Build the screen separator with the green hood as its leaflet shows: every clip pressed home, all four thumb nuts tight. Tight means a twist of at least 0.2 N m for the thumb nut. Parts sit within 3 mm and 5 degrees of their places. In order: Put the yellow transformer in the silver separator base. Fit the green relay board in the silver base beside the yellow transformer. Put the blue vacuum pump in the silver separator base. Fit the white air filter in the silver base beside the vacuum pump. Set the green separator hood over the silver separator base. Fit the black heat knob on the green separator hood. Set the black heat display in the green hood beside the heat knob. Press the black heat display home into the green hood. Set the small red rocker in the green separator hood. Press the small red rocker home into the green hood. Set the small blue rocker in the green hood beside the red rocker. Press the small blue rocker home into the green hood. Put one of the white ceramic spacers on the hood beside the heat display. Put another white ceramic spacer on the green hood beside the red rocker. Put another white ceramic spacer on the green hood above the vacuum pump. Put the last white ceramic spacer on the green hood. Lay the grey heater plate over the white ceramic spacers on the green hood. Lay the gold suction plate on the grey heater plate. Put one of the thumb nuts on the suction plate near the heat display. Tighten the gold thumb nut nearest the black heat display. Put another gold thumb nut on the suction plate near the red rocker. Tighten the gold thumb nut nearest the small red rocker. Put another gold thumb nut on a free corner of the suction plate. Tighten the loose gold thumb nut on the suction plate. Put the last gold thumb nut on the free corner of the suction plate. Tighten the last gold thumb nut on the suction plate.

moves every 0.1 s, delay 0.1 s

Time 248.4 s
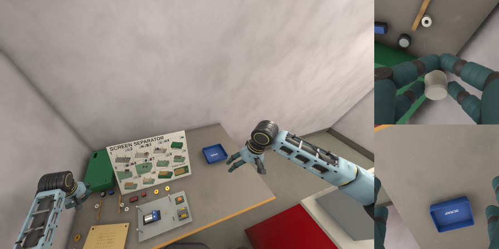C543 R565632322501600500400501500111t519434631i519566631m481566631r481434631e617579266 L376664300479597507434490426000t519509627i519496625m481481631r481519631e412615223 E500543

hold
hold
hold
hold
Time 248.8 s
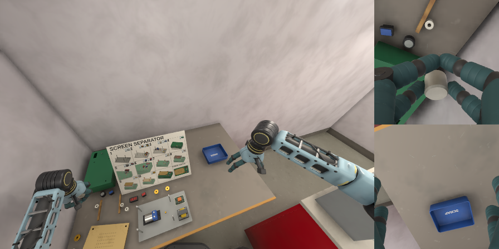C543 R565632322501600500400501500111t519434631i519566631m481566631r481434631e617579266 L379661299479598506433490426000t519509627i519496625m481481631r481519631e412615222 E500543

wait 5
L502500500
L507500503501497499500
L516501508502493497500e503503506
L526503513504489495500e502503508
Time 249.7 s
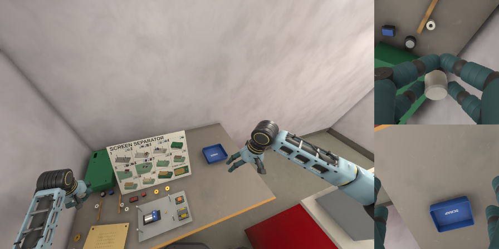C543 R565632322501600500400501500111t519434631i519566631m481566631r481434631e617579266 L381661300480598506435491424000t519509627i519496625m481481631r481519631e413616223 E500543

L536503518505484492500e501503511
L546504522505480490500e501503514
L555503525505475488500e502503518
L564502526504472487500m500520492e502503521
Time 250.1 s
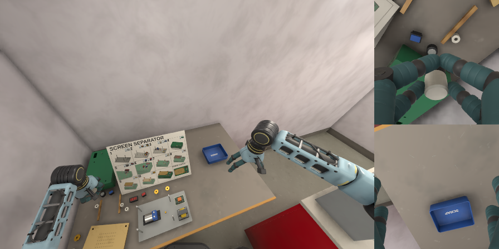C543 R565632322501600500400501500111t519434631i519566631m481566631r481434631e617579266 L394663307488599508452501412000t519509627i519496625m481481631r481519631e413617227 E500543

L572501524502468486500e502503523
L578500521500465485500e502502524
L581499516498462486500e503501525
L583497510496460487500e503500526
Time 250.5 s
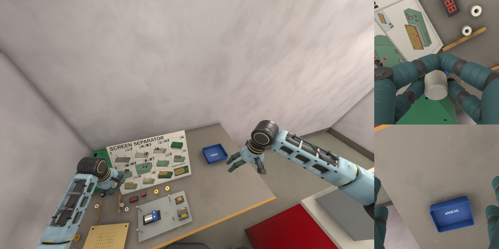C543 R565632322501600500400501500111t519434631i519566631m481566631r481434631e617579265 L418663314500600507489507401000t519509627i519496625m481481631r481519631e414617235 E500543

L582496504493459488500e503500527
L580496497491458490500e503499527
L576496490489458493500e503498527
L570496484488458496500e503497526
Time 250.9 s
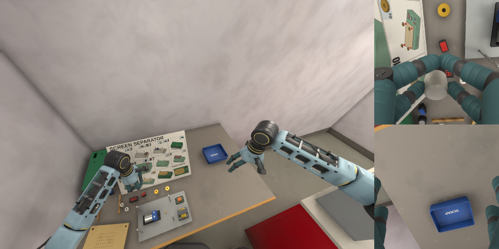C543 R565632322501600500400501500111t519434631i519566631m481566631r481434631e617579265 L441662315508600501529499404000t519509627i519496625m481481631r481519631e414617241 E500543

L563497480487459499500e502496525
L554498476487461502500r500481492e502496524
L546499473488463505500e502495522
L537500472489465507500e501495520
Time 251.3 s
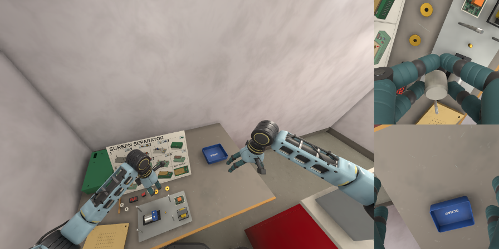C543 R565632322501600500400501500111t519434631i519566631m481566631r481434631e617579265 L464661308509599490572487432000t519509627i519496625m481481631r481519631e415616251 E500543

L529501473490468508500e501495518
L522502474491472508500e501495516
L517502477493476508500e501495514
L512501481494480507500e501496511
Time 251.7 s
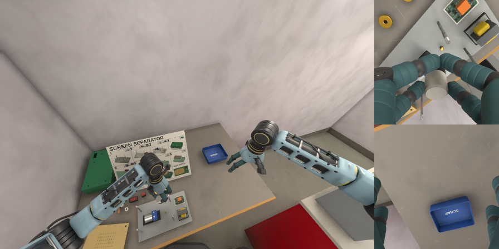C543 R565632322501600500400501500111t519434631i519566631m481566631r481434631e617579265 L472662299504598483591489460000t519509627i519496625m481481631r481519630e416615256 E500543

L508501485496485506500e501497509
L504501490497490504500
hold
hold
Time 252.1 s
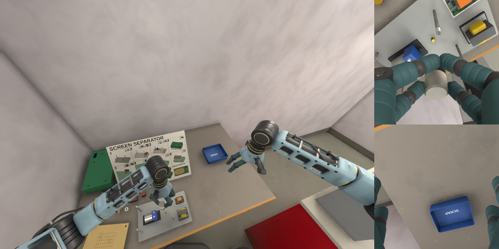C543 R565632322500600500400500500111t519434631i519566631m481566631r481434631e617579265 L474662296501598479596493473000t519509627i519496625m481481631r481519630e416614258 E500543

hold
hold
L500508499
L500518499
L500525499
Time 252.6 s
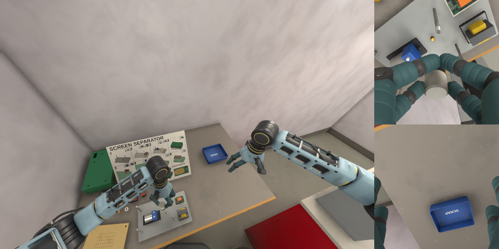C543 R565632322500600500400500500111t519434631i519566631m481566631r481434631e617579265 L475664295501598479596493474000t519509627i519496625m481481631r481519630e416614258 E500543

L500527499
L499520498
L499511498
hold
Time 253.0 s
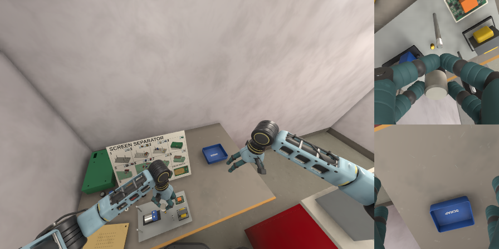C543 R565632322500600500400500500111t519434631i519566631m481566631r481434631e617579265 L475671295501598478596493474000t519509627i519496625m481481631r481519630e417615257 E500543

hold
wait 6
L500500499
L499502499
L499505499
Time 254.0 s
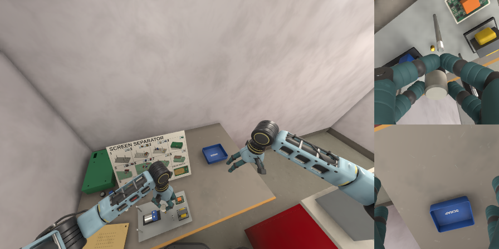C543 R565632322500600500400500500111t519434631i519566631m481566631r481434631e617579265 L475672295501598479596493474000t519509627i519496625m481481631r481519630e417615256 E500543

L499507499
L499507498
L499507498
L499507499
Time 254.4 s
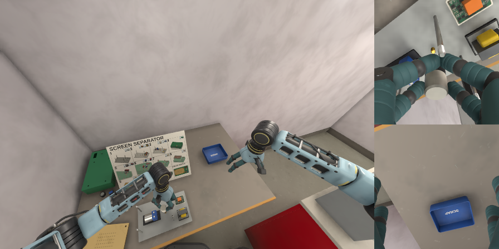C543 R565632322500600500400500500111t519434631i519566631m481566631r481434631e617579265 L475674295501598479596493474000t519509627i519496625m481481631r481519630e417615256 E500543

L499508499
L499508499
L499508499
L499507500
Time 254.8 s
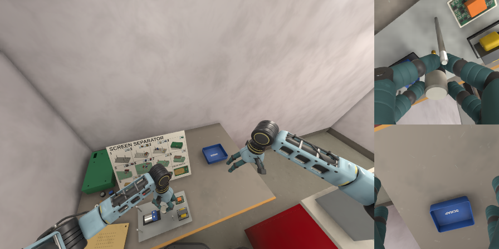C543 R565632322500600500400500500111t519434631i519566631m481566631r481434631e617579265 L474677295501598479596493474000t519509627i519496625m481481631r481519630e418616256 E500543

L500507499
L500507499
L500507499
L499507499
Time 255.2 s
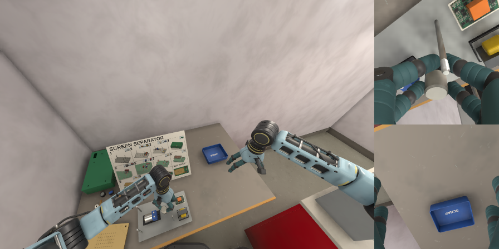C543 R565632322500600500400500500111t519434631i519566631m481566631r481434631e617579265 L474679295501598479596493474000t519509627i519496625m481481631r481519630e418616256 E500543

L499507499
L499507499e500499503
L499507499
L499507499
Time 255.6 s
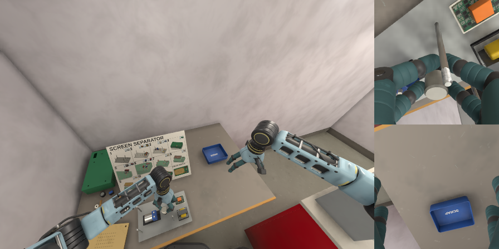C543 R565632322500600500400500500111t519434631i519566631m481566631r481434631e617579265 L474682295501598479596493474000t519509627i519496625m481481631r481519630e419616256 E500543

L499507499
L499507499
L499506499
L499504499
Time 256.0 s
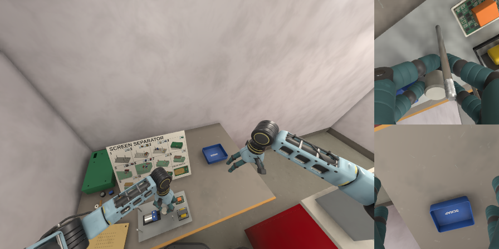C543 R565632322500600500400500500111t519434631i519566631m481566631r481434631e617579265 L474685295501598479596493474000t519509627i519496625m481481631r481519630e419616256 E500543

hold
hold
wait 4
L498499499
hold
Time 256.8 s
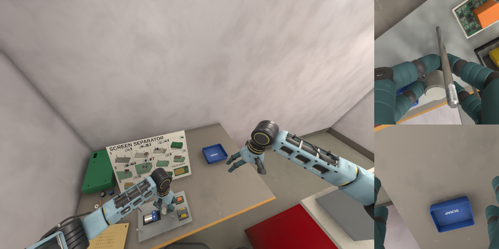C543 R565632322500600500400500500111t519434631i519566631m481566631r481434631e617579265 L474685295501598479596493474000t519509627i519496625m481481631r481519630e419616256 E500543

hold
hold
L500500499
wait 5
L500500500
L500501500
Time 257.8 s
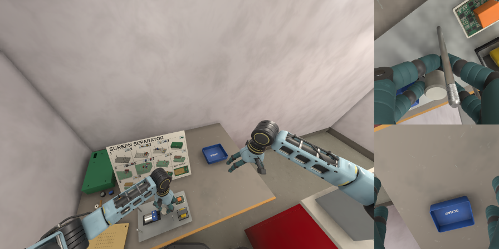C543 R565632322500600500400500500111t519434631i519566631m481566631r481434631e617579265 L474685295501598479596493474000t519509627i519496625m481481631r481519630e419616256 E500543

hold
L500501500
hold
hold
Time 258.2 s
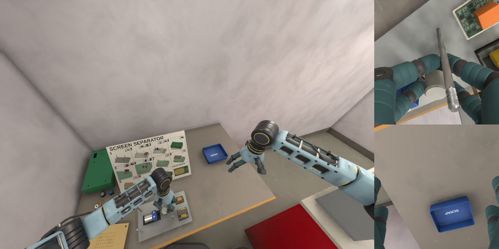C543 R565632322500600500400500500111t519434631i519566631m481566631r481434631e617579265 L474686295501598479596493474000t519509627i519496625m481481631r481519630e419616256 E500543

hold
hold
L500500498
hold
hold
L500499499
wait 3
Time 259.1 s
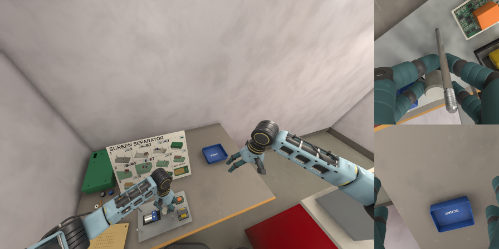C543 R565632322500600500400500500111t519434631i519566631m481566631r481434631e617579265 L475686295501598479596493474000t519509627i519496625m481481631r481519630e420616256 E500543

L499501499
L499502499
L499503499
hold
L500502499
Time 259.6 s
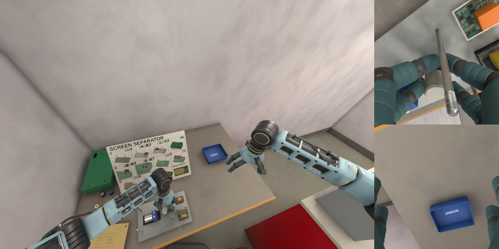C543 R565632322500600500400500500111t519434631i519566631m481566631r481434631e617579265 L474686295501598479596493474000t519509627i519496625m481481631r481519630e420616256 E500543

L500502499
L500502499
L500502499
L500502499r500481492
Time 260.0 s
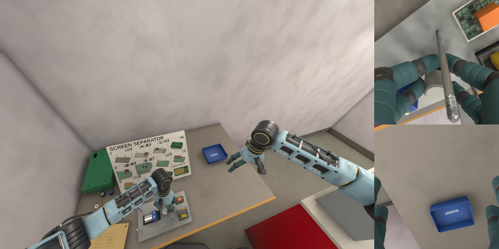C543 R565632322500600500400500500111t519434631i519566631m481566631r481434631e617579265 L475687295501598479596493474000t519509627i519496625m481481631r481519630e420616256 E500543

L499502499
L499502499
L499502499
L499502499
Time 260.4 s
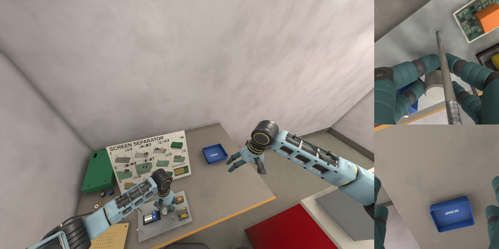C543 R565632322500600500400500500111t519434631i519566631m481566631r481434631e617579265 L475688295501598479596493474000t519509627i519496625m481481631r481519630e420616256 E500543

L499502499
L500502499
L500502499
L499502499
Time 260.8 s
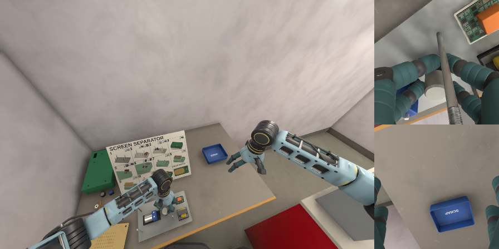C543 R565632322500600500400500500111t519434631i519566631m481566631r481434631e617579265 L474688295501598479596493474000t519509627i519496625m481481631r481519630e420617256 E500543

L499502499
L499503499
hold
L499500500m500520492
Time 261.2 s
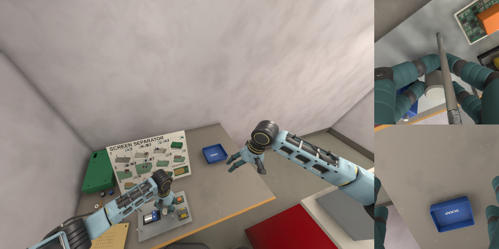C543 R565632322500600500400500500111t519434631i519566631m481566631r481434631e617579266 L474689296501598479596493474000t519509627i519496625m481481631r481519630e421617256 E500543

hold
Lr500480492
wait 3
Lr500481492
Lt500502501i500497501m500514495r500486495
Lt500510503i500487504m500503499r500497499
Lt500515504i500480505m500495500r500505500
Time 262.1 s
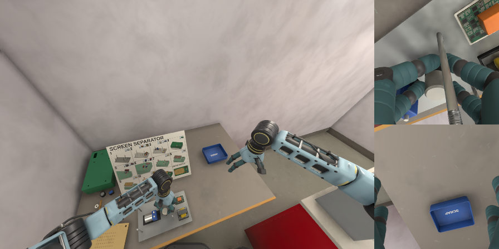C543 R565632322500600500400500500111t519434631i519566631m481566631r481434631e617579266 L474689296501598479596493474003t519512628i519493626m481481631r481519631e421617256 E500543

Lt500513503i500482504m500494500r500506500
Lm500494500r500506500
Li500494501m500497500r500503500
hold
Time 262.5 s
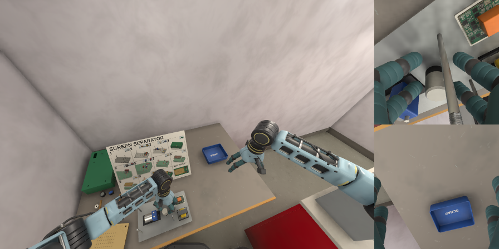C543 R565632322500600500400500500111t519434631i519566631m481566631r481434631e617579265 L474689295501598479596493474033t519525631i519476631m481475631r481526631e421617256 E500543

hold
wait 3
L499489499
L499479499
L499470499
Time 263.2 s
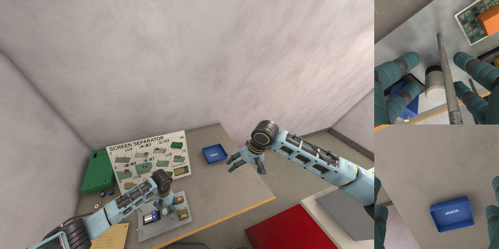C543 R565632322500600500400500500111t519434631i519566631m481566631r481434631e617579265 L474687295501598479596493474034t519525631i519475631m481475631r481525631e420616256 E500543

L499468499
L499467500
L500468500
L500467500
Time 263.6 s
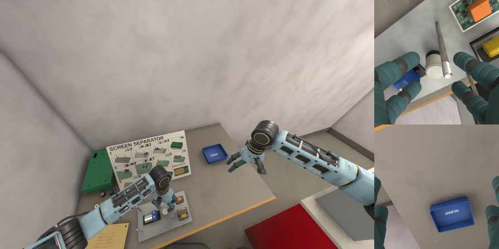C543 R565632322500600500400500500111t519434631i519566631m481566631r481434631e617579265 L474679296501598479596493474034t519525631i519475631m481475631r481525631e418616256 E500543

L499467500
L498467500
L498469499
L498478499
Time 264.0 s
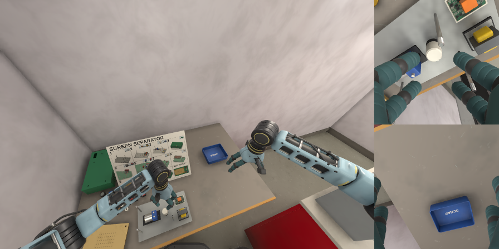C543 R565632322500600500400500500111t519434631i519566631m481566631r481434631e617579265 L474668296501598479596493474034t519525631i519475631m481475631r481525631e416615257 E500543

L499488499
hold
hold
hold
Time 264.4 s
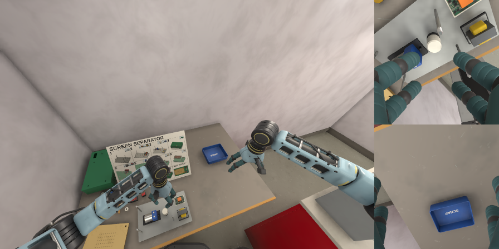C543 R565632322500600500400500500111t519434631i519566631m481566631r481434631e617579265 L474662296501598479596493474034t519525631i519475631m481475631r481525631e416614258 E500543

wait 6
L499499500
L498499501501503499500
L497498504501506498500
L495497508502511496500e499500499
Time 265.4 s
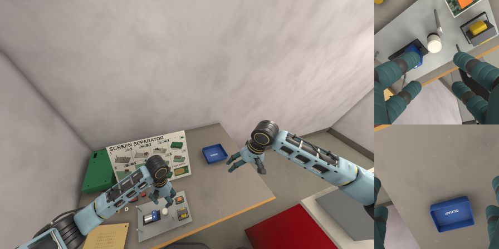C543 R565632322500600500400500500111t519434631i519566631m481566631r481434631e617579265 L474662296501598479596493472034t519525631i519475631m481475631r481525631e416614258 E500543

L492496512503515494500e501502496
L489496515504520492500e501503493
L485495517505524491500e501503492
L481495520506528491500e501503492
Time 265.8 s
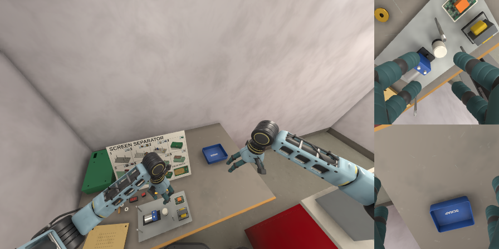C543 R565632322500600500400500500111t519434631i519566631m481566631r481434631e617579265 L472661301505598482589487456034t519525631i519475631m481475631r481525631e416614257 E500543

L477495522507532491500e501504491
L472495522508535491500e501504490
L467495522509538492500e501504488
L462496521511540493500e501504487
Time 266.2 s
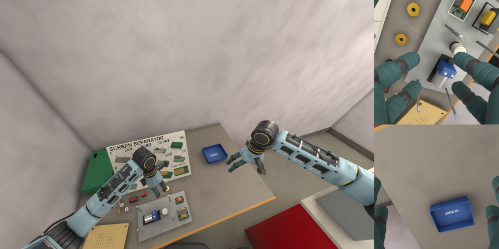C543 R565632322500600500400500500111t519434631i519566631m481566631r481434631e617579265 L463659309510599487562484423034t519525631i519475631m481475631r481525631e416616253 E500543

L456497520511543494500e501504486
L451498517512544495500e501504485
L446499513511545497500e501504485
L441500509511546498500e500504484
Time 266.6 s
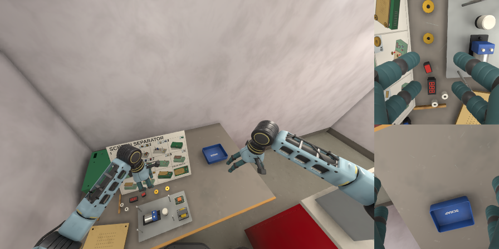C543 R565632322500600500400500500111t519434631i519566631m481566631r481434631e617579265 L448659316513599494517492402034t519525631i519475631m481475631r481525631e416617248 E500543

L438501504510546500500e500503484
L436502499510546502500e500503483
L436503494509545503500e501502483
L436503489507543504500e500502483
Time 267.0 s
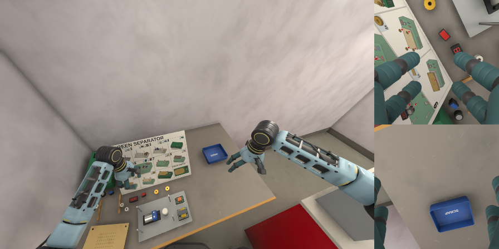C543 R565632322500600500400500500111t519434631i519566631m481566631r481434631e617579265 L431659317512599499473502404034t519525631i519475631m481475631r481525631e416618243 E500543

L437503485506541505500e500501484
L439503481505539506500e500501484
L443503478503537506500e500501485
L448503476502534506500e500501486
